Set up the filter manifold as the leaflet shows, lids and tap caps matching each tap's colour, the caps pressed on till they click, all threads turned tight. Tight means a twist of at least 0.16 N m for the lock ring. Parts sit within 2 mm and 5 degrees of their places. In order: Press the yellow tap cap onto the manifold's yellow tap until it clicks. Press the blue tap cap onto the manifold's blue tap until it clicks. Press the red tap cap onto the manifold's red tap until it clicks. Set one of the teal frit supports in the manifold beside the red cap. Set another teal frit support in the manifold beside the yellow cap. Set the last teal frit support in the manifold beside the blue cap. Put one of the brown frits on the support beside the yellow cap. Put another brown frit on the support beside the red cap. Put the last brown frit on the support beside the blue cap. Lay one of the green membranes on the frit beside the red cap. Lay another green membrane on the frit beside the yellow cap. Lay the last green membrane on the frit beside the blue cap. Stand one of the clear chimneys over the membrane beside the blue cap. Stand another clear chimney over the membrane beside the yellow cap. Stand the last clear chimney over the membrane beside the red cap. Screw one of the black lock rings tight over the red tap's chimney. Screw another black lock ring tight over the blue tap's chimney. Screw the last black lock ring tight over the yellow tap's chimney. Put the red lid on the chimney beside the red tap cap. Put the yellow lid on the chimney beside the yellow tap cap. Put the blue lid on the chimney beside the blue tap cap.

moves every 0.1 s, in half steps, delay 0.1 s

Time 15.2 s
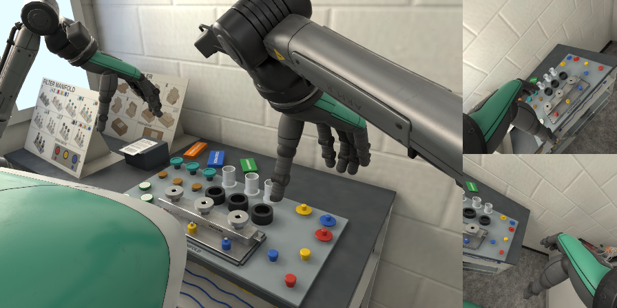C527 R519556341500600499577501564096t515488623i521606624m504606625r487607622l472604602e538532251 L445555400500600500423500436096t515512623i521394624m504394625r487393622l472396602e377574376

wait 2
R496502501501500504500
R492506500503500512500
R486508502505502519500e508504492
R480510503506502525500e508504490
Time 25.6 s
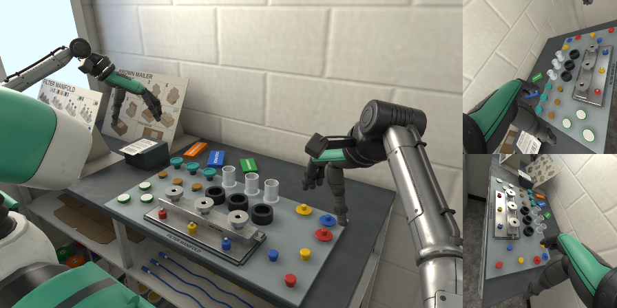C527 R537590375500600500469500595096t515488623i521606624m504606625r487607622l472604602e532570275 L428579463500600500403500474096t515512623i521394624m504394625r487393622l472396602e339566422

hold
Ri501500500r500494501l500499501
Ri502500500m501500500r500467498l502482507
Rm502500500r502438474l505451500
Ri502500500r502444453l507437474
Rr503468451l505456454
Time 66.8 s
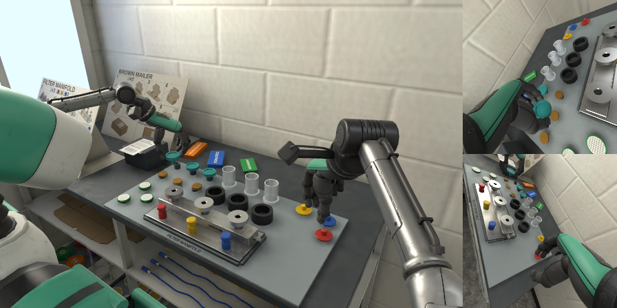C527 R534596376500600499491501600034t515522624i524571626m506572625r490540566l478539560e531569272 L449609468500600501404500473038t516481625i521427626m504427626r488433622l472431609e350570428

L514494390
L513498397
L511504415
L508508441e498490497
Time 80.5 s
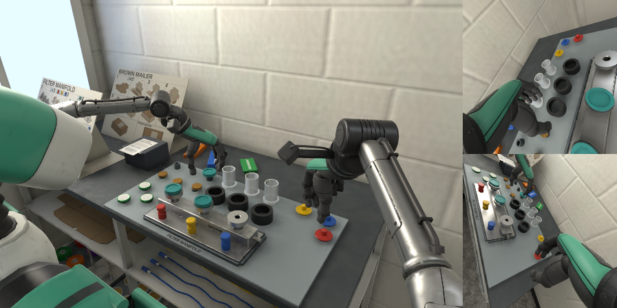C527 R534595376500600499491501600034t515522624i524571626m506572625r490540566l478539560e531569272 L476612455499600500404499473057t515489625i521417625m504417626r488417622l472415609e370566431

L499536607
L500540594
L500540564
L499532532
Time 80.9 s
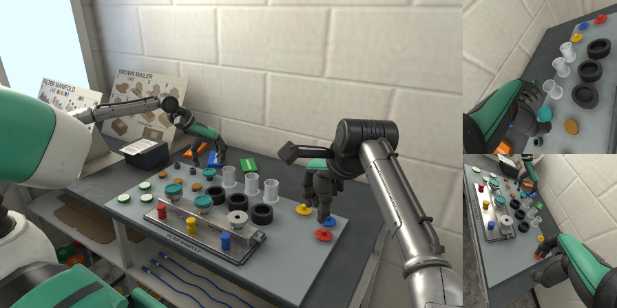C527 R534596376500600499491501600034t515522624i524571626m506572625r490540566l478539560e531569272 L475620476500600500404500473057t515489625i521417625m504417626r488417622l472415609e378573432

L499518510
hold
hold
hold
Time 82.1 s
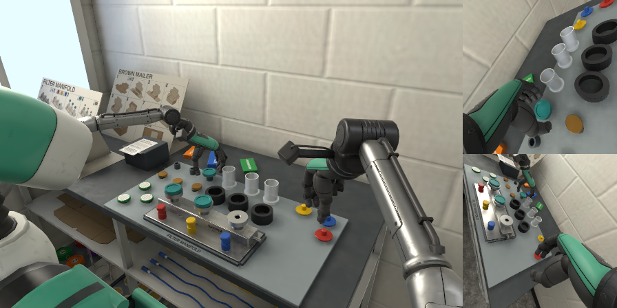C527 R534595376500600499491501600034t515522624i524571626m506572625r490540566l478539560e531569272 L475629479499600501404500473057t515489625i521417625m504417626r488417622l472415609e379577433

hold
Lt500494500i500505500m500506500r500505500l500504500
hold
Lt500494500i500505500m500506500r500505500l500504500
Lt500496500i500505500m500506500r500505500l500503500
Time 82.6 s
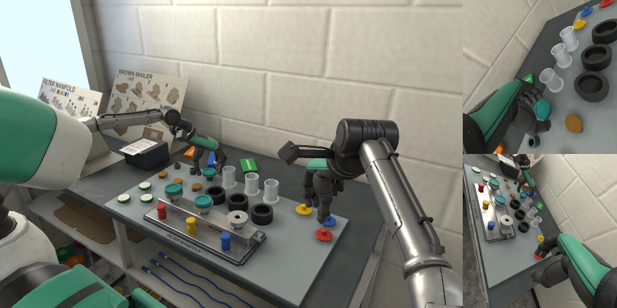C527 R534595376500600499491501600034t515522624i524571626m506572625r490540566l478539560e531569272 L475629479499600501404500473047t515485625i521421625m504422626r488421622l472419610e379577433

Lt500496500i500505500m500506500r500505500l500504500
L500500500t500496500i500505500m500506500r500505500
Lt500501500i500505500m500501499r500506500l500504500
Li500505500r500506500l500504500
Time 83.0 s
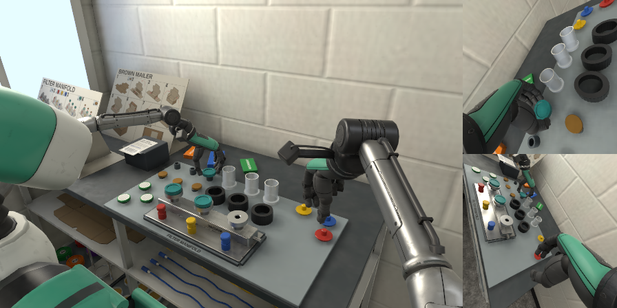C527 R534595376500600499491501600034t515522624i524571626m506572625r490540566l478539560e531569272 L475629479499600501404500473040t515482625i521427625m503427626r488427622l472423610e379577433

Lt500496499i500501500m501503499r500506500l500507500
Lt500490498i500502499l500507500
Lt501489498m500504499
Li499503499m500504499
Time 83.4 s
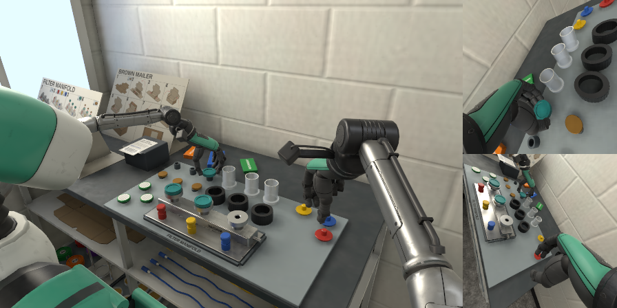C527 R534595376500600499491501600034t515522624i524571626m506572625r490540566l478539560e531569272 L475630479499600501404500473039t515481624i521427625m504427626r488433622l472430610e379577433

L500494500t500492499i499504499m500505499
L500484500i499505499
L500474500
L499470498
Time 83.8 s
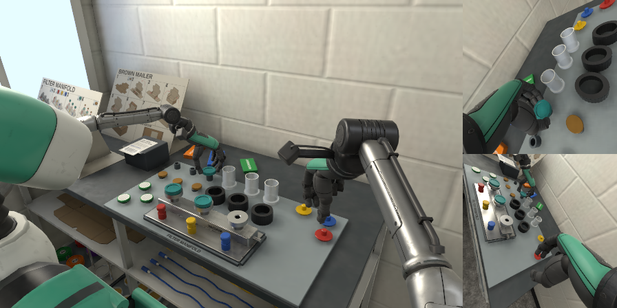C527 R534595376500600499491501600034t515522624i524571626m506572625r490540566l478539560e531569272 L475628479499600501404500473038t515481624i521427625m504427626r488434622l472432610e379577433

L500464493
L505456485500498500500
L512450462500496500500
L520450433500494500500e487460494
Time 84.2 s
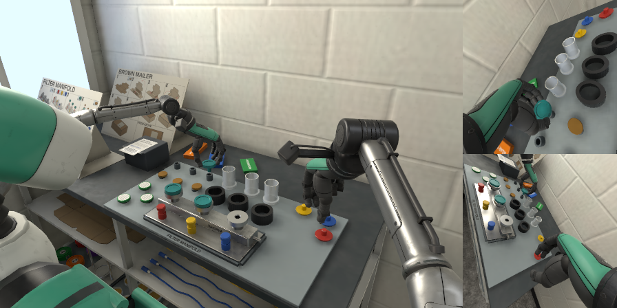C527 R534595376500600499491501600034t515522624i524571626m506572625r490540566l478539560e531569272 L475620477500600501404500472038t515481624i521427625m504427626r488434622l472432610e378574432

L526456410500494500500
L529464399501494502500t500490499
L530474394501494502500t500489498i500505499m500506498
L532480393498494501500i500506499
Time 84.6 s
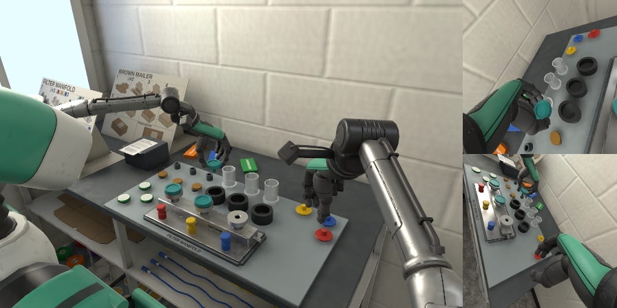C527 R534595376500600499491501600034t515522624i524571626m506572625r490540566l478539560e531569272 L481611457499600502406500467038t515481624i521427625m504427626r488434622l472432610e377566431

L532484393498492501500t500489498e521466489
L532486393500492500500e525464487
L532490393500494500500e529468486
L531494391498494501500e540472484
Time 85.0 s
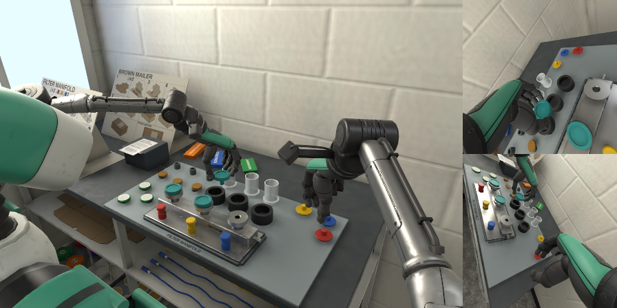C527 R534596376500600499491501600034t515522624i524571626m506572625r490540566l478539560e531570272 L488608435499600502407500462038t515481624i521428625m503428625r488434622l472432610e380559429

L531496395497494499500e543472482
L528502402498494501500
L524504419500494500500
L515510441
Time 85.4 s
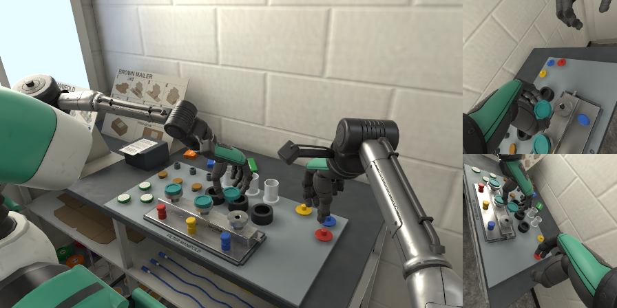C527 R534595376500600499491501600034t515522624i524571626m506572625r490540566l478539560e531569272 L495608413499600502409500458038t515481624i521428625m503428625r488434622l472432610e390554425

L509508466499498498500
hold
hold
hold
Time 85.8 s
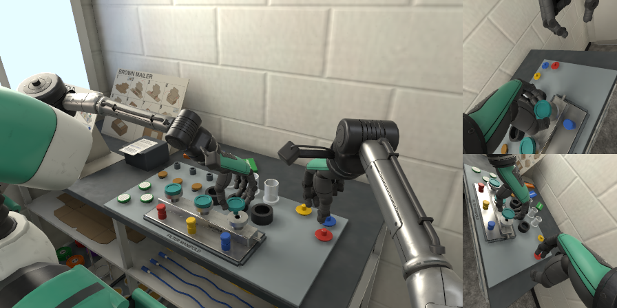C527 R534595376500600499491501600034t515522624i524571626m506572625r490540566l478539560e531569272 L497609407500600501410500457038t515481624i521428625m503428625r488434622l472432610e394553423

hold
L503506501
L505512504
L504516502
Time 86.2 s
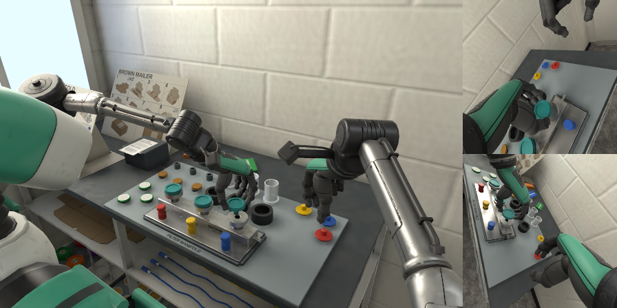C527 R534595376500600499491501600034t515522624i524571626m506572625r490540566l478539560e531569272 L497610407500600501410500457038t515481624i521428625m503428625r488434622l472432610e394553423

L500520500
L499524498
L500524500502500499500
L497526499e506502499
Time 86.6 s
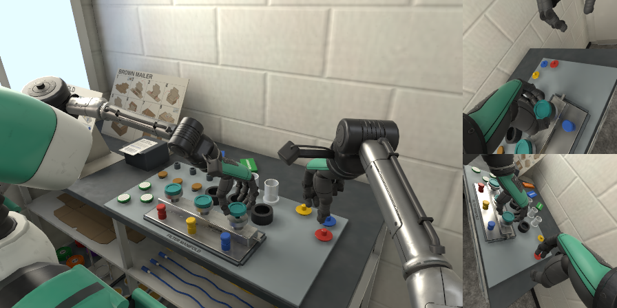C527 R534595376500600499491501600034t515522624i524571626m506572625r490540566l478539560e531569272 L497614407500600501410501457038t515481624i521428625m503428625r488434622l472432610e395555424

L497518499
L499508498
hold
hold
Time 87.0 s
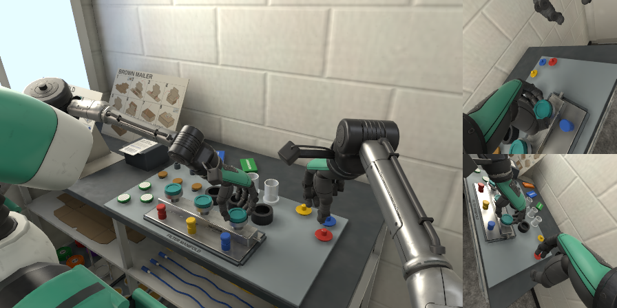C527 R535596376500600499491501600034t515522624i524571626m506572625r490540566l478539560e531569272 L497618407500600502410501457038t515481624i521428625m503428625r488434622l472432610e396555424

hold
Lt500495499i500503500m500503499
Lt500499500i500500501m500500501
Lt500501500i500499500m500499500r500499500l500499500
Lt500502500i500498500m500498500r500498500l500498500
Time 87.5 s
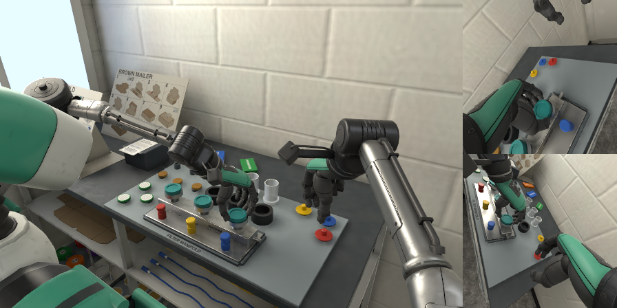C527 R534595376500600499491501600034t515522624i524571626m506572625r490540566l478539560e531569272 L497618407500600502410501457040t515482624i521427626m503427626r488434622l472432610e396555424

Lt500502500i500498499m500498499r500497500l500497500
Lt500503500i500497500m500497500r500496500l500496500
Lt500507500i500493500m500492500r500489500l500489500
Lt500506500i500493500m501493500r500486500l500486500
Lt500504500
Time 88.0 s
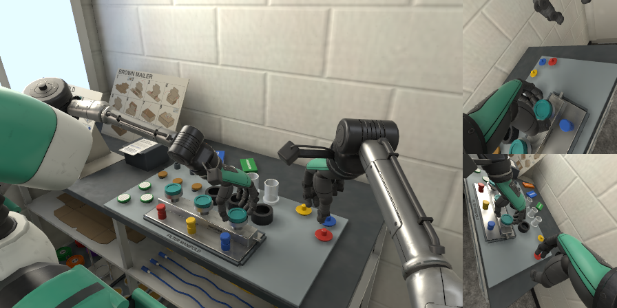C527 R534595376500600499491501600034t515522624i524571626m506572625r490540566l478539560e531569272 L497618407500600502410501457048t515486624i521422625m503422625r488428622l472426610e396555424

hold
Lm500499500
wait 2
L500498500
L500490500
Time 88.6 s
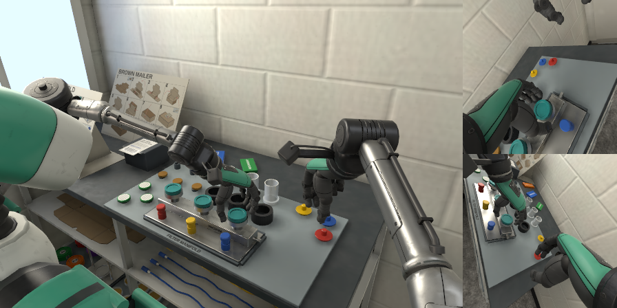C527 R534595376500600499491501600034t515522624i524571626m506572625r490540566l478539560e531569272 L497618407500600502410501457057t515490624i521417625m504417625r488417622l472415610e396555424

L500476500
L500462500
L500456500
L500464500
